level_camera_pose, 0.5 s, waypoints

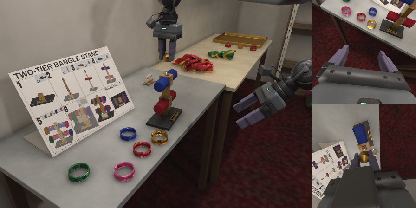R 43 262 866, 0 100 1, 85 1 -52, 29. L 262 370 625, -71 69 13, 19 1 98, 88. Base. Camera 532, 0 47 88, 100 -1 0
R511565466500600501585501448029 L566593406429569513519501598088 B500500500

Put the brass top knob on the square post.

R511568466500600501585501448000 B499500500
